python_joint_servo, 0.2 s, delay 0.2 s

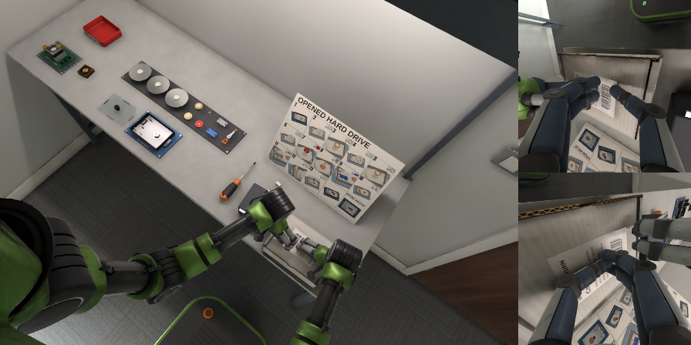R joints -11 8 80 2 -87 -75, 515 -37 929, 5 68 -74, 3 73 68, 0, tips 0 2 142, 12 5 146, -12 7 148. L joints -19 8 87 -6 -97 -77, 484 17 956, -6 -55 -83, 6 83 -56, 13, tips 0 16 145, 12 -14 146, -12 -14 147. Torso joints 813. Base. Camera 205 -35 2034, 35 23 -91, 62 -78 5
right.servo_j([-0.197, 0.144, 1.398, 0.041, -1.513, -1.314])
right.gripper.move(0.000)
right.move_thumb(0.000, 0.002, 0.142)
right.move_index(0.012, 0.005, 0.146)
right.move_middle(-0.012, 0.007, 0.148)
left.servo_j([-0.323, 0.140, 1.518, -0.101, -1.696, -1.346])
left.gripper.move(0.013)
left.move_thumb(0.000, 0.016, 0.145)
left.move_index(0.012, -0.014, 0.146)
left.move_middle(-0.012, -0.014, 0.147)
torso.move(0.813)
base.move(0.000, 0.000, 0.000)

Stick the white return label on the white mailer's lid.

right.servo_j([-0.206, 0.161, 1.375, 0.039, -1.528, -1.392])
right.move_thumb(0.000, 0.001, 0.143)
right.move_index(0.012, 0.003, 0.145)
right.move_middle(-0.012, -0.001, 0.145)
left.servo_j([-0.304, 0.068, 1.632, -0.071, -1.725, -1.241])
